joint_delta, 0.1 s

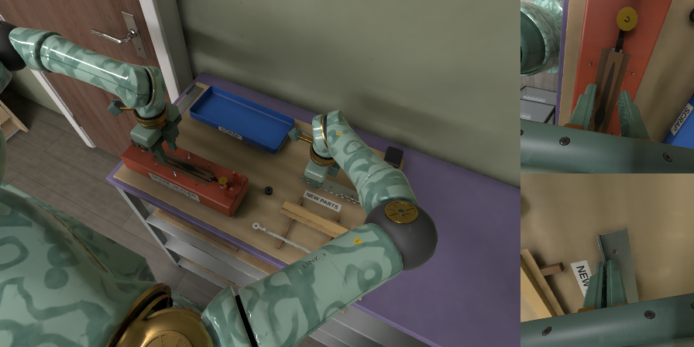R joints 102 41 -116 83 -107 80 -72, 546 -274 25, 0 0 -100, 100 -2 0, 3. L joints 101 27 -96 113 123 -103 28, 409 76 112, 0 0 -100, 100 -1 0, 29. Torso joints 314. Base. Camera 101 -322 739, 48 23 -85, 44 -90 1

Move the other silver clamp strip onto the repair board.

R498499499499499499501497 L500500500499501500499500 B500500500
